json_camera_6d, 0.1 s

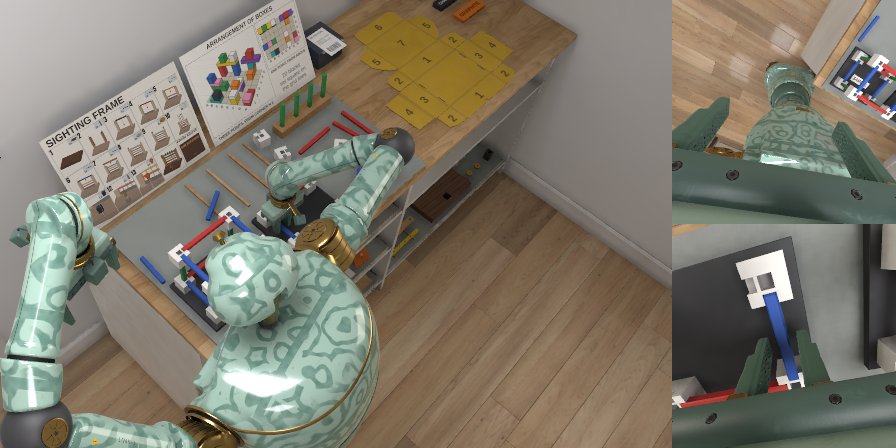R -147 3 1842, -9 55 83, -68 57 -45, 28. L -416 112 1156, -8 55 83, 45 -72 52, 110. Base. Camera 1612, 9 -55 -83
{"right": {"position": [-0.147, 0.003, 1.842], "rotation": [0.724, 0.607, -0.328, -0.685, 0.573, -0.451], "gripper": 0.028}, "left": {"position": [-0.416, 0.112, 1.156], "rotation": [-0.889, -0.417, 0.191, 0.451, -0.722, 0.525], "gripper": 0.110}, "base": [0.000, 0.000, 0.000]}

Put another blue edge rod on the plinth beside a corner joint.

{"right": {"position": [-0.155, -0.013, 1.824], "rotation": [0.668, 0.650, -0.363, -0.740, 0.523, -0.423], "gripper": 0.028}, "left": {"position": [-0.416, 0.112, 1.156], "rotation": [-0.889, -0.417, 0.191, 0.451, -0.722, 0.524], "gripper": 0.110}, "base": [0.000, 0.000, 0.000]}
